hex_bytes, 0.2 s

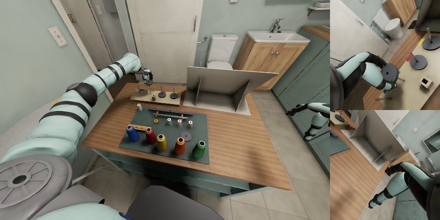R 424 325 207, 0 100 0, 21 0 98, 81, tips 13 -10 103, 18 89 104, 3 90 105. L -131 422 638, 1 100 -1, -40 -1 -91, 51, tips 13 -9 105, 18 -71 106, 3 -73 105. Base. Camera 558, -4 74 67, 100 5 0

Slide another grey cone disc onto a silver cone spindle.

8008008008008008000008008008008008008008008008007F57F786C7FD7FE7EE8C9800800800800800800800800800800800800
